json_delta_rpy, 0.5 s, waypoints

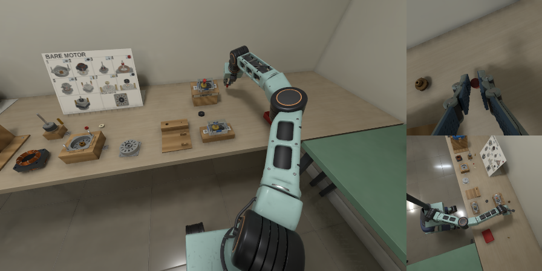R 862 -138 69, 65 -6 -76, -10 -100 0, 17. Base. Camera 0 125 503, 69 -9 -72, -12 -99 0

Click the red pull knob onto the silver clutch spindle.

{"arm": {"position": {"x": -80.5, "y": 9.7, "z": 69.1}, "rotation": {"roll": 0.1, "pitch": 0.0, "yaw": -8.3}, "grip": 0.00}, "base": {"forward": 0.1, "left": 0.1, "turn_left": 0.0}}
